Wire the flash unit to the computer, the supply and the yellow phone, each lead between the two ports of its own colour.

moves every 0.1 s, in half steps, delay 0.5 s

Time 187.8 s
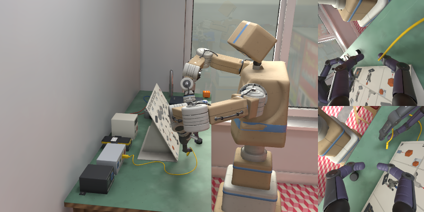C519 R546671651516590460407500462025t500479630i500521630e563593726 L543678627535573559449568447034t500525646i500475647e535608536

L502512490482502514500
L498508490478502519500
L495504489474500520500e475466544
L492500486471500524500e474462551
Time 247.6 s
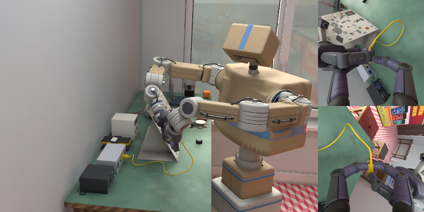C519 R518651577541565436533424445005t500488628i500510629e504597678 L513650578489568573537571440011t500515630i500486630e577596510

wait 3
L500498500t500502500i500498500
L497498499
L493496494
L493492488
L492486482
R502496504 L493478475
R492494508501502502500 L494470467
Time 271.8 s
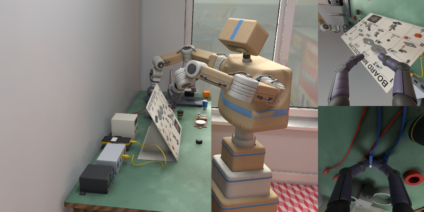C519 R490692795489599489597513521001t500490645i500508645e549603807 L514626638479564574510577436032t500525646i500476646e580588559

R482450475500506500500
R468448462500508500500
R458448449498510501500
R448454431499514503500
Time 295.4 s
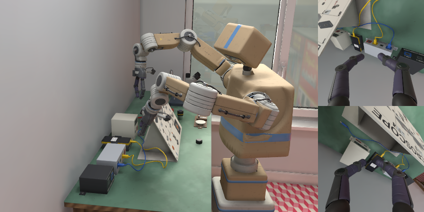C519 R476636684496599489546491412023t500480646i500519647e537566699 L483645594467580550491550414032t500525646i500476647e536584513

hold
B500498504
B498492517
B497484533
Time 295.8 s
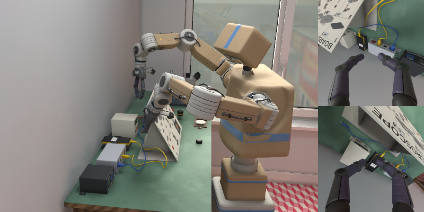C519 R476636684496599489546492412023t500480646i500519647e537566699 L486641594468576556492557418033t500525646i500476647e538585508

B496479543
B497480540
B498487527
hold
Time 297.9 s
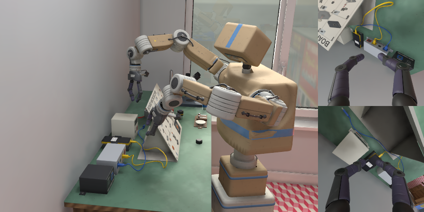C519 R471641682500599488564491424023t500480646i500519647e528567703 L491641588461576552503557418033t500525646i500476647e554586509

R521560574505464496500i500499500e491538530
R520562570503464497500e491542528
R519560564504468498500i500501500e492542526
R519560557504472498500e492542521
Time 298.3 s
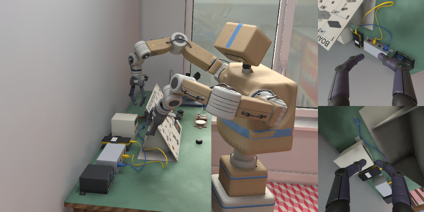C519 R474650694505599490578490438021t500481646i500518647e526572712 L491641589461576552503557418033t500525646i500476647e554586509

R515554548504476498500e492542517
R512546536504480500500e491536510
R509538525503486501500e492532506
R506532515502492499500i500499500e492528501
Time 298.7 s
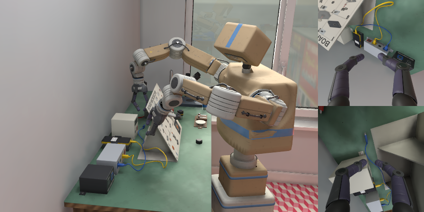C519 R478665711510599494592488462019t500482646i500517647e526579720 L491641589461576552503557418033t500525646i500476647e554586509

R505522507e493524499
R504512500e495516498
hold
R504498498
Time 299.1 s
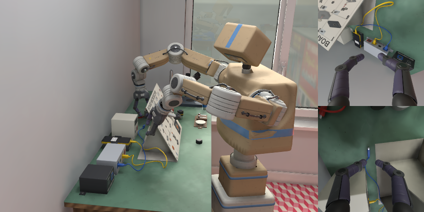C519 R480675720512599498596488477020t500482646i500518647e525587725 L491641589461576552503557418033t500525646i500476647e554586509

hold
hold
hold
hold
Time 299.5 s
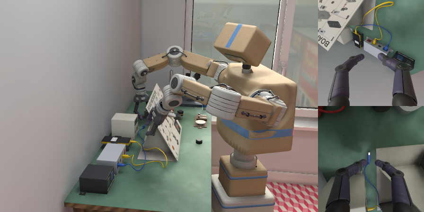C519 R481681723512599499597488480019t500482646i500517647e524592726 L491641589461576552503557418033t500525646i500476647e554586509

hold
R502496499
hold
R504496498
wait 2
R502504499
R502512499
R501524497501498502500
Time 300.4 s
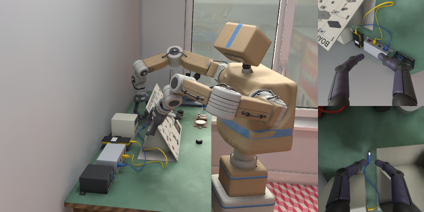C519 R481681723512599499597488480019t500482646i500517647e524592726 L491641589461576552503557418033t500525646i500476647e554586509

R501532497
R504536498e492536497
R504532498
R504524498
R502512499
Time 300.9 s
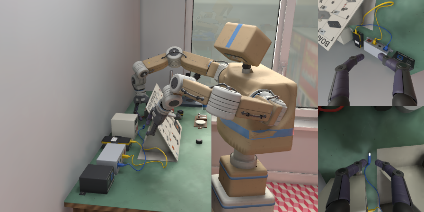C519 R481683723513599499597487480019t500482646i500517647e524593726 L491641589461576552503557418033t500525646i500476647e554586509

hold
R504498498
Rt500505500i500495500
hold
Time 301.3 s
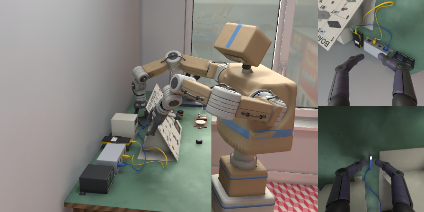C519 R480691722512599499597488481019t500482646i500517647e523598726 L491641589461576552503557418033t500525646i500476647e554586509

Ri500495500
Rt500505500i500495500
Rt500505500i500495500
Ri500495500
Rt500506498i500490496
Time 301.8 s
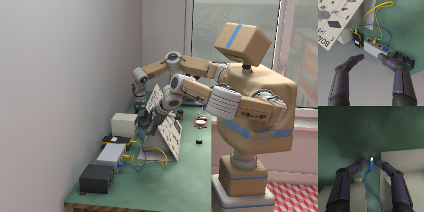C519 R480692722512599499597488481015t500484646i500516647e523600726 L491641589461576552503557418033t500525646i500476647e554586509

Rt500519490i500471483
Rt500530480i500457466
Rt500534476i500454461
Ri500454461
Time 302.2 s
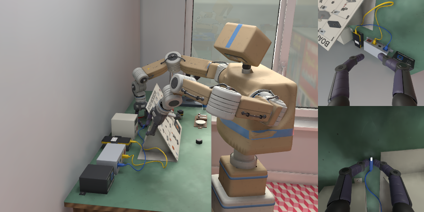C519 R480692722512599499597488481005t500489646i500511647e523600726 L491641589461576552503557418033t500525646i500476647e554586509

Ri500454462
hold
hold
R504492498 L502494499
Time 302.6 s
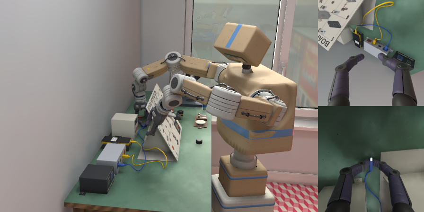C519 R480692722512599499597488481001t500491645i500509646e523600726 L491641589461576552503557418033t500525646i500476647e554586509

R504484498 L501492502
R504474498 L501492502503500501500
R503466497 L501492502
R500452489500498500500 L501492502503500501500
R500440480503494501500 L500490504
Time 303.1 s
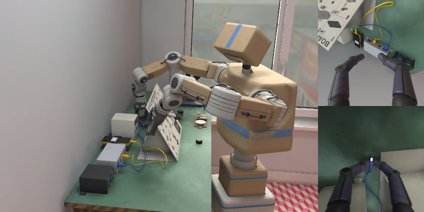C519 R480692722512599499597488481001t500492645i500509646e523600726 L491641589461576552503557418033t500525646i500476647e554586509

R499430472503488503500 L498488505504500500500
R498422466503482503500 L499486507
R498422460502474505500 L499486507504500500500
R497426453503468507500 L497486508504500500500
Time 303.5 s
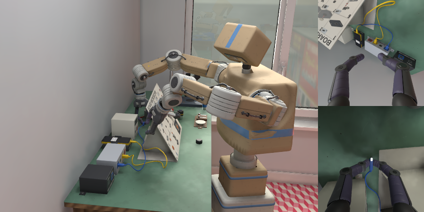C519 R480688722512599499597489481001t500492645i500509646e523597727 L491640589461575553503558419033t500525646i500476647e554586510

R497434444501462508500 L497488508504500500500
R497442438501460508500e508452468 L495490509
R496452432500458511500e507456466 L496490511504500500500
R497458423498458510500e505466467 L496490511
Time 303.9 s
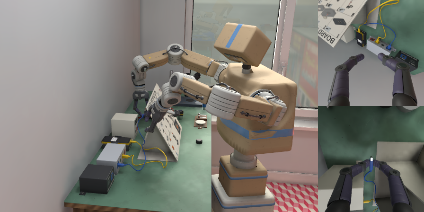C519 R479674717510600502599491489001t500492645i500509646e524589724 L490638591460574554503560420033t500525646i500476647e553585510

R498468416495462509500 L496490511504498500500
R497472409495466509500 L494490511
R495478404497468508500 L495492513503500501500
R494480402496470506500 L495492513504500500500
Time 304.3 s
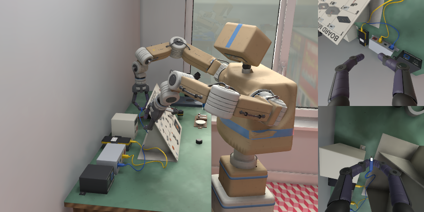C519 R477659704501600506598498519001t500492645i500509646e526578720 L488635593461573556503562422033t500525646i500476647e552585511

R496480401494468507500 L494492511504500500500
R495482404492466508500 L496494511503500501500
R495484413491464508500 L497494512503500501500
R494488422489460509500 L495496513
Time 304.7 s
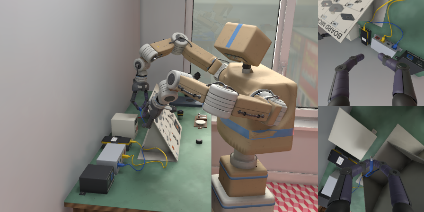C519 R476653686493600503589505545001t500492645i500509646e527572714 L487634595460571558503564423033t500525646i500476647e551585512

R494488426486456513500 L494496511503500501500
R495490430480452513500 L496496511503500501500
R497490429473450514500 L498498510
R499490428467450514500 L496500511
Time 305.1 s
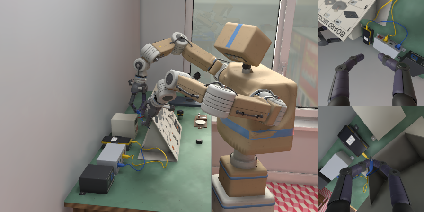C519 R474650667489599498578510562001t500492645i500509646e525571702 L485633597460570560503566425033t500525646i500476647e550586514

R500490421462452512500 L496502511502500499500
R502490416458454510500 L497504508
R502488414458458508500 L500502504
R501488419460464504500 L500502504
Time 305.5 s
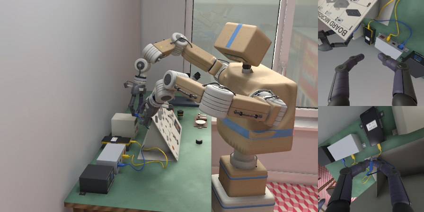C519 R472648649484597481549525583001t500492645i500509646e525571700 L484633600460568561503568426033t500525646i500476647e549586515

R503490433466472502500
R505492446472478501500 L502500504
R503492462480484500500 L502500504
R503494477487490499500 L502500504
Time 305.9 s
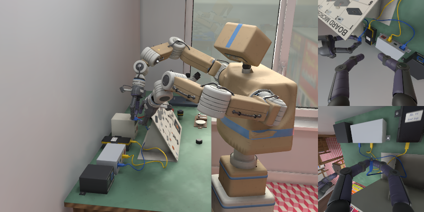C519 R472646630488586451516550585001t500492645i500509646e522576704 L482634602460568562503568427033t500525646i500476647e547587517

R502496490 L501500502
hold
hold
hold
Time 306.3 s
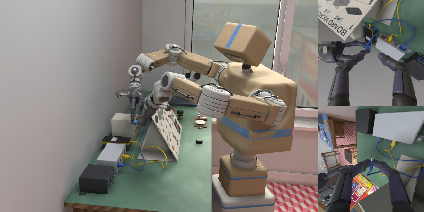C519 R473644616499573432499568573001t500492645i500509646e519585703 L482634603460568562503568427033t500525646i500476647e547587517

hold
hold
R503500503
hold
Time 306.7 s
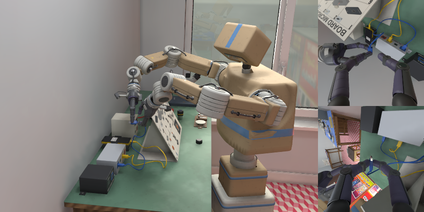C519 R472643614501570429498571570001t500492645i500509646e518587702 L482635603460568562503568427033t500525646i500476647e547588518

hold
hold
L500500504498500501500
L498504510496500502500
L495510518494500501500
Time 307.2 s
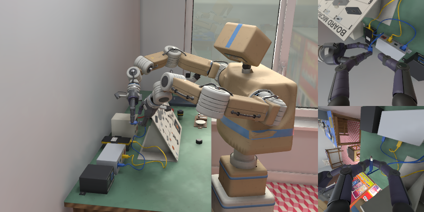C519 R473644614501570429498571570001t500492645i500509646e518587702 L482635603460568562503568427033t500525646i500476647e547588518

R503496501500498500500 L491516524491500500500t500499500i500501500
L488520527488500499500
L486524528491500500500t500498500i500502500
L489522525t500499500i500501500
L492520517t500498500i500502500
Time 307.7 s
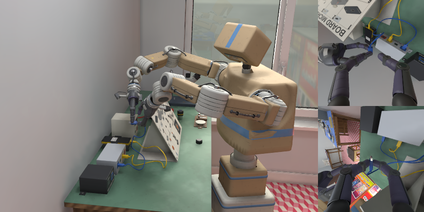C519 R473644614501570429498571570001t500492645i500509646e518587702 L481636604460569561503567426033t500525646i500476647e546588519

L494512511t500499500i500501500
L497506508
hold
Lt500501500
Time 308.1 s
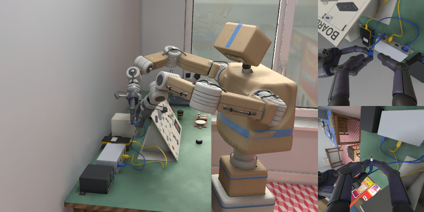C519 R472644614502570429497571570001t500492645i500509646e518587702 L478640609461573556503562422031t500524646i500476647e542587527

hold
hold
Lt500495500i500505500
hold
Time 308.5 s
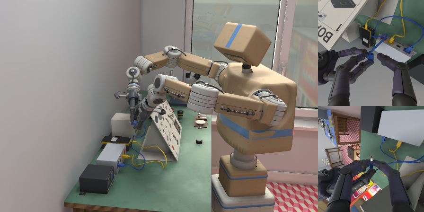C519 R472644614501570429497571570001t500492645i500509646e518587702 L476644612461573556503562422028t500523646i500478647e540589530

Lt500494500i500505500
Lt500494500i500505500
Lt500495500i500505500
Lt500495500i500505500
Li500501500
Lt500486494i500520491
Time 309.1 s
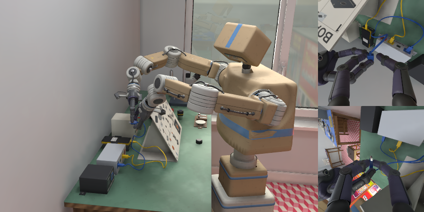C519 R472644614501570429497571570001t500492645i500509646e518587702 L476644612461573556503562422022t500520646i500481647e540589530

Lt500474485i500538476
Lt500465476i500549462
hold
hold
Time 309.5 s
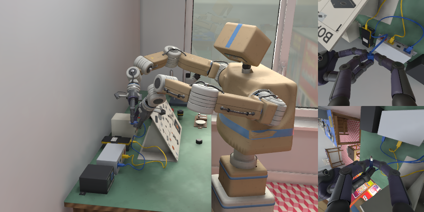C519 R472644614501570429497571570001t500492645i500509646e518587702 L476644612461573556503562422013t500515647i500484647e540589530

Rt500517491i500472484 Lt500467478
Rt500499500i500499500
Rt500498500i500502500
Rt500497500i500504500
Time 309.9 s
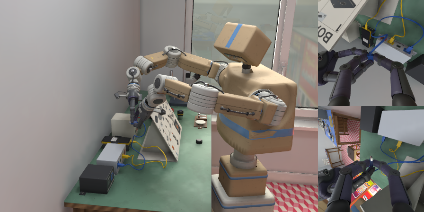C519 R473644614502570429497571570001t500492645i500509646e518587702 L476644612461573556503562422009t500512645i500486646e540589530

Rt500493500i500508500
Rt500491500i500509500
Ri500506500
Rt500497501
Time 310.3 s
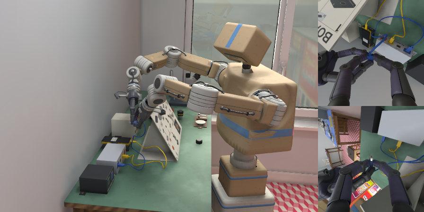C519 R472644614502570429497571570002t500490645i500509646e518587702 L476644612461573556503562422008t500511645i500486646e540589530

hold
hold
R500498500t500499500i500501500
R496496500t500499500
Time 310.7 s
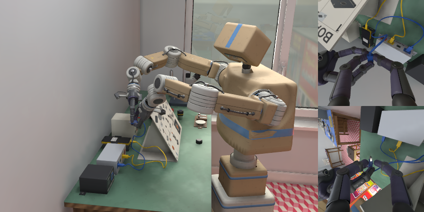C519 R472644614502570429497571570016t500483645i500516646e518587702 L476644612461573556503562422008t500511645i500486646e540589530

R491494504
R489490509
R488480516
R487472525 L504498498
R487462536501504502500 L507502490496500500500
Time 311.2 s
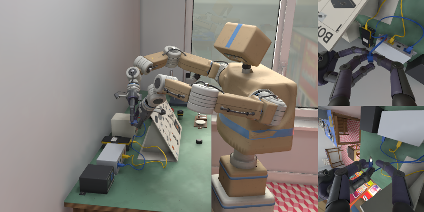C519 R472644614501570429497571570022t500480646i500519646e518587701 L476644612461573556503562422008t500511645i500486646e540589530

R491460543503510501500 L509508481491502500500e504490498
R495460548506518499500 L513516466487506499500
R499466546508526499500 L517524449482508499500
R499476542512536497500 L522534431476510500500
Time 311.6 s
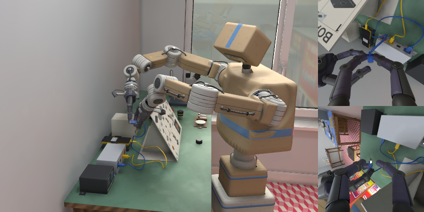C519 R469642616502570429497571570023t500479646i500520646e518587700 L476644612461573556503562422008t500511645i500486646e540589530

R499488538514544496500 L525540422470512502500
R499498533516554493500 L518546411466514502500
R499506529518560490500 L504550411463512501500
R498508531517564488500 L486552412463510501500e496492515
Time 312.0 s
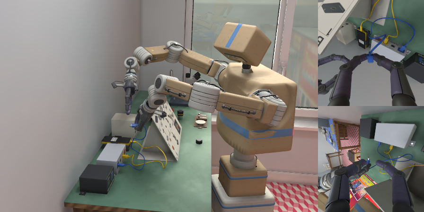C519 R466634626495572431504569572024t500479646i500520646e520582706 L478647606462577552501556417008t500511645i500486646e541588529

R501508537516564486500 L470552421466508502500
R503506542515564485500 L458550433469506503500
R506506543512564484500 L454550450473502503500
R507504547510564483500 L457552462479500503500
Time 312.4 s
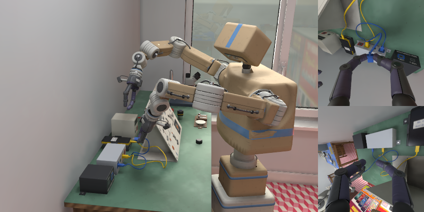C519 R465632634476579444532561573024t500479646i500520646e524577712 L482656589465586537493537407008t500511645i500486646e544586524

R509504551509564481500 L466552473486500502500
R511504554506566480500e505482461 L479548483489500500500
R509504555505566481500e507480462 L493544490494500501500
R509500555502566479500e508484464 L505538496
